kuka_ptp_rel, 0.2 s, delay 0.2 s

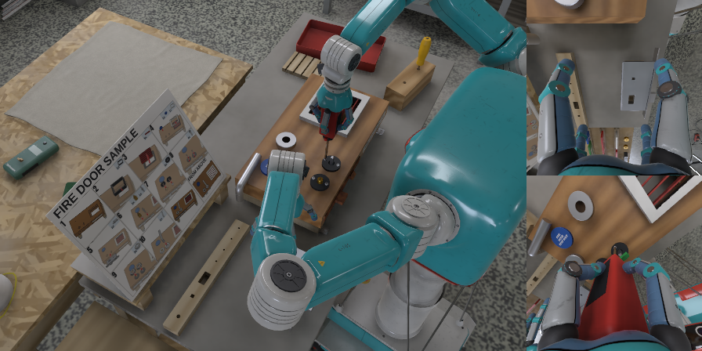R joints 123 24 -91 92 -57 73 75, 355 55 272, 0 2 -100, -98 -18 0, 35, tips 0 -24 121, 24 0 122, 0 24 122, -24 0 122. L joints 90 96 -83 141 -78 79 -65, 294 328 203, 0 0 -100, -60 -80 0, 126, tips 0 73 123, 73 0 123, 0 -73 123, -73 0 123. Torso joints 441. Base. Camera -56 842 1229, 37 -47 -80, -79 -62 -1

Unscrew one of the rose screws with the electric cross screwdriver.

R: PTP_REL {A1 0.01, A2 0.15, A3 0.04, A4 -0.04, A5 0.05, A6 0.12, A7 -0.14}
R: GRIP(20.0)
